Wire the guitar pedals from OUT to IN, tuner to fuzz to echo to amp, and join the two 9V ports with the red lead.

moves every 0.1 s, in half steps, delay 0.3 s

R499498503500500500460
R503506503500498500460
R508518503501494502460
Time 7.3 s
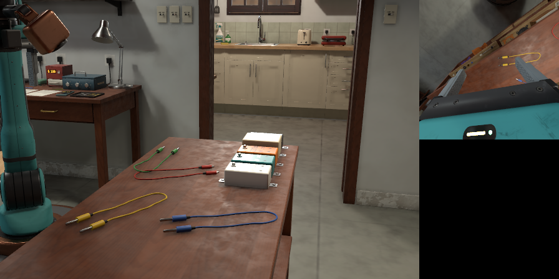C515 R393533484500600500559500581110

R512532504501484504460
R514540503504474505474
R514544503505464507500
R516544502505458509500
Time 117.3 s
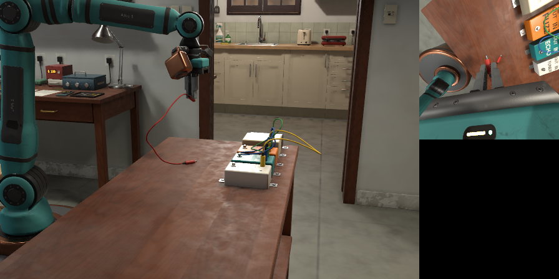C515 R486557612499600497590500457010

R480458593476460505500
R487460593475460503500
R498464595475462503500
R510470593475462501500
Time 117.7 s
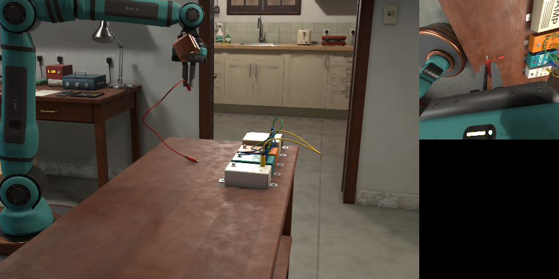C515 R482550629496598481598500480010

R529484587474462499500
R549498578475462497500
R569516557475462497500
R582530535474462495500
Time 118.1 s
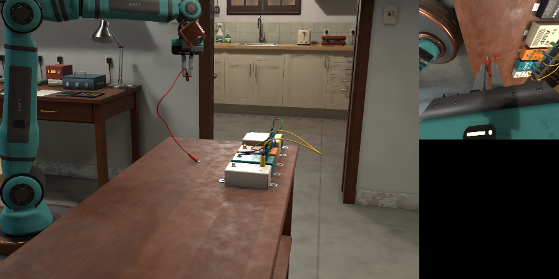C515 R483544645501594466600500503010

R587540514476460492500
R588544500475460490500
R586546490476460488500
R586548484476460488500
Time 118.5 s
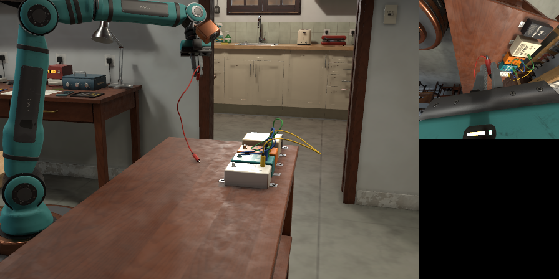C515 R493547654510588454597501523010

R586550480477460485500
R586550478479460484500
R586550478480460482500
R586550478480460482500
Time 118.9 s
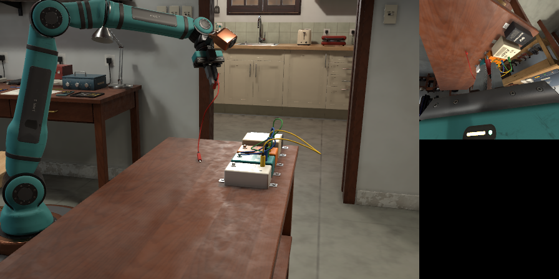C515 R510556653529579445588501548010

R586550478480462482500
R588548477481460479500
R589550474483460479500
R590554472485462478500
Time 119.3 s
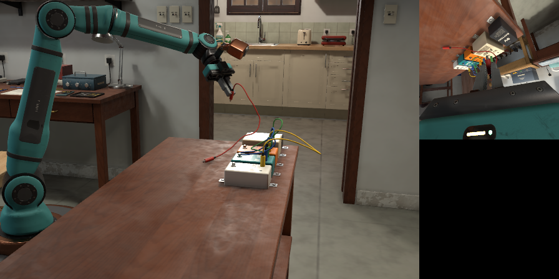C515 R524564650547569445576500565010

R597560469488466479500
R600564466491472482500
R597562463496480489500
R584556463497488493500
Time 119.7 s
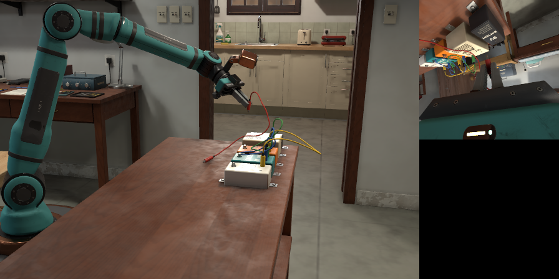C515 R542575646568556452557501582010

R563540469
R540526476
R518510486
hold
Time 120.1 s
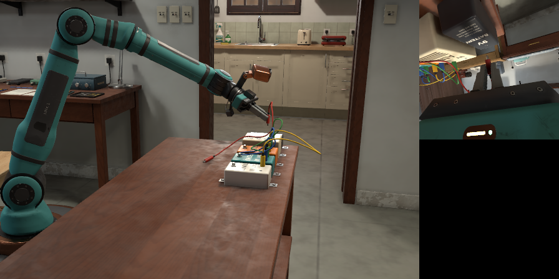C515 R557584641576550458548501588010

hold
hold
hold
hold
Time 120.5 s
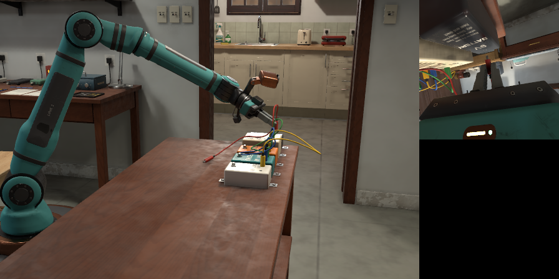C515 R562588638577549459547500588010

hold
hold
hold
hold
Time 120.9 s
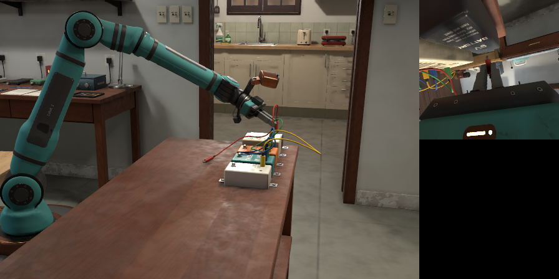C515 R562588638577549459547500588010

R497498499
R497504499
R499508498
R499510498
R497508499
R497508499
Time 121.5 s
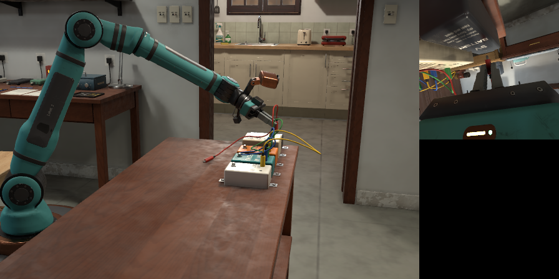C515 R562589638577549459547500588010

R497508499
R497510499
R497508499
hold
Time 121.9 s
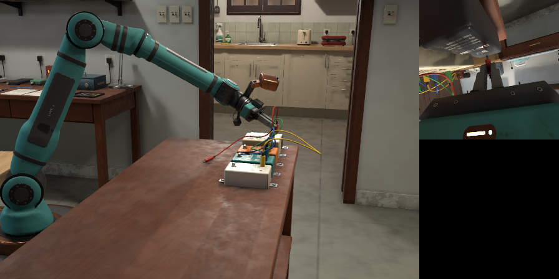C515 R563591638577549459547500588010

hold
hold
R498510501
R498520501
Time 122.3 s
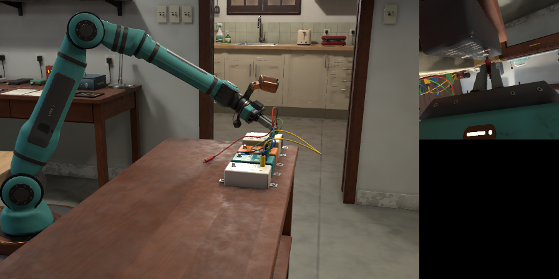C515 R562592638577548459547500588010

R498528501
R498528501
hold
hold
hold
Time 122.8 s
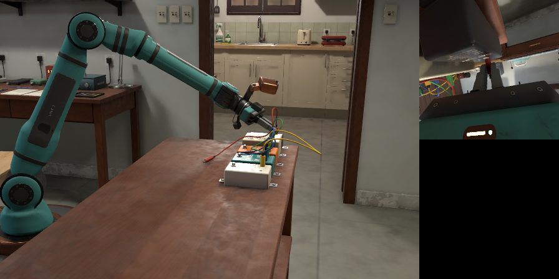C515 R562594638578548459547500588010

R497512499
R497504499
R497498499
R497494499
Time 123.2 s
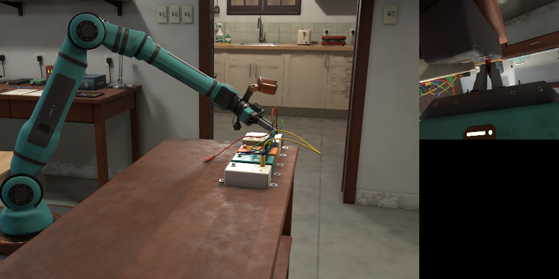C515 R562594638578546458547500588010

R498492501
hold
hold
R496496500
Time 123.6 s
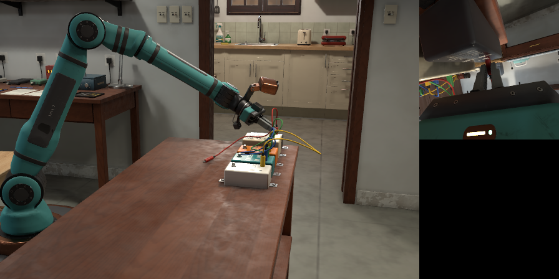C515 R562594638577549459547500588010

hold
hold
hold
R497496499500500500511
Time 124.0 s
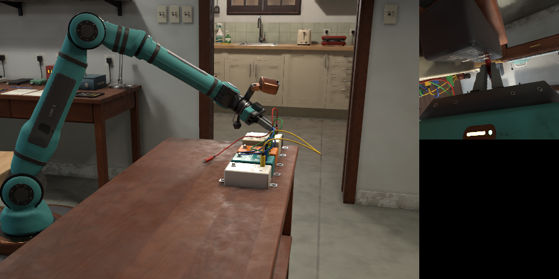C515 R562594638577549459547500588010

hold
hold
hold
R496496501
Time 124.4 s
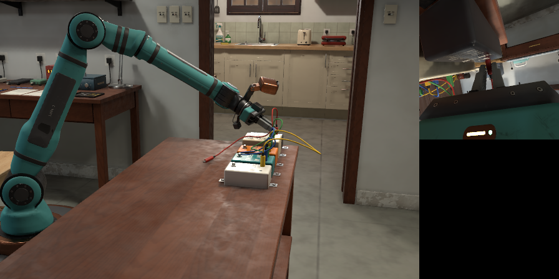C515 R562594638577549459547500588021

R489490504
R476480511
R451468512503498503500
R427462511505494509510
R422466502508486516500
R431476494511482524500
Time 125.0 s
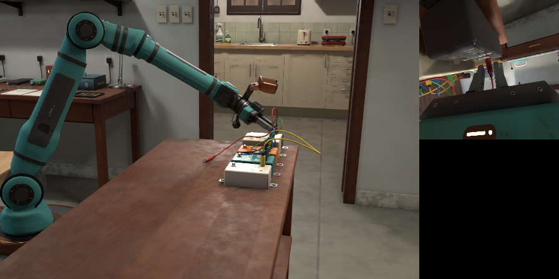C515 R561593638577549459547500588021

R447486486513478527500
R459492483510478526500
R465492481509480524500
R465494481509480524500
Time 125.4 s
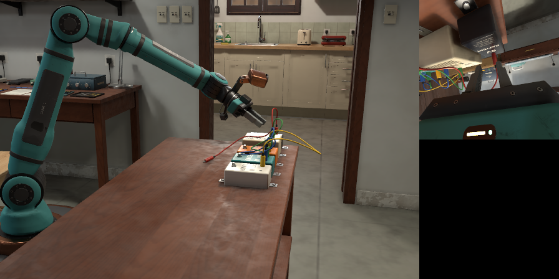C515 R548588639574558468540500592031

R466494479507480525500
R466496479507480523500
R467496476505478524500
R465496475506478526500
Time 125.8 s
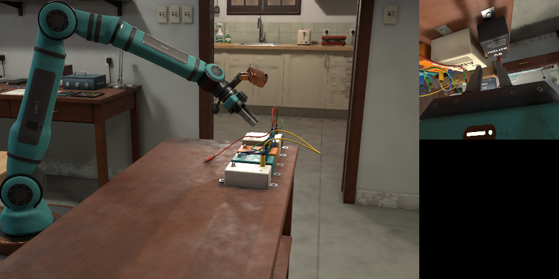C515 R543587636569569478530500595031

R463498471504476528500
R460498468504474528500
R458500463503470529500
R454500460501468532500
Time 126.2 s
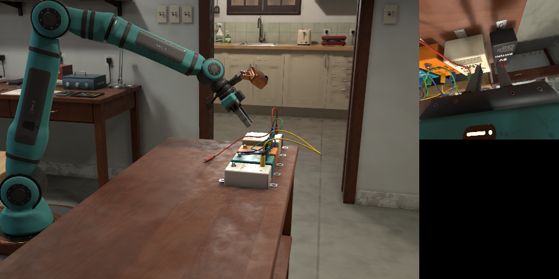C515 R537587632560579489517501598031

R453500456500466532500
R452500454499466530500
R450502453498464529500
R448504449497462527500
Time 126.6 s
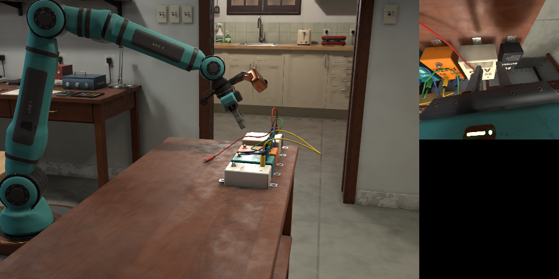C515 R531588626546589499500501600031

R448508447494462524500
R446510444493460522500
R444512444493460520500
R444514442492458518500
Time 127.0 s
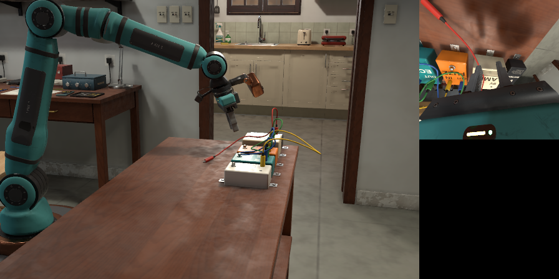C515 R521589617527596507476500597031

R446520444492458514500
R446526444492456512500
R449536445493462509500
R450548448495470508500
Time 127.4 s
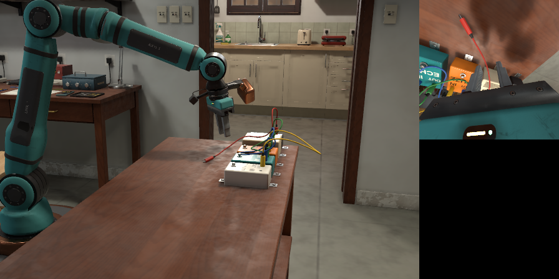C515 R512591607514599507453500588031

R459546460498482505500
R470538473
R483520485
hold
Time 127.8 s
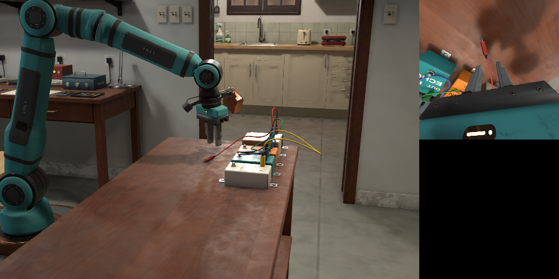C515 R505597599508599506436500577031

hold
R497498499
hold
hold
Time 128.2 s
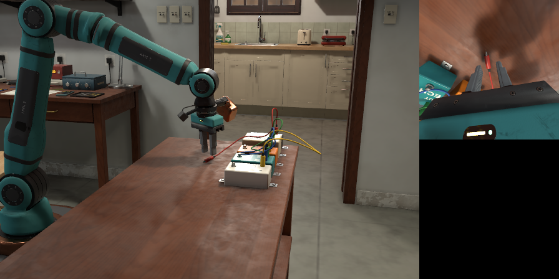C515 R501603595507600506433500574031

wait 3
R500504500500502500500
R502514499500506500500
R504522499500510500500
R502526499500512500500
R500522500
R498516501
